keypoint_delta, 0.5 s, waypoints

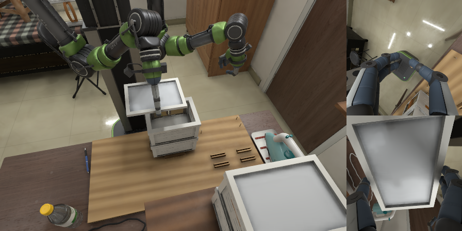R -73 495 461, -2 100 2, -21 -2 98, 126, tips 0 -82 141, 12 80 142, -12 80 143. L 241 580 708, -8 88 47, 53 44 -73, 20, tips 0 19 145, 12 -18 146, -12 -18 146. Base. Camera 842, -1 80 60, 100 1 0

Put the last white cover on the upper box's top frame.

R547546540500499498507501499t500512505i500491504m500488505 L499500500499497504503501497t500500500i500500500m500500500 B500500500
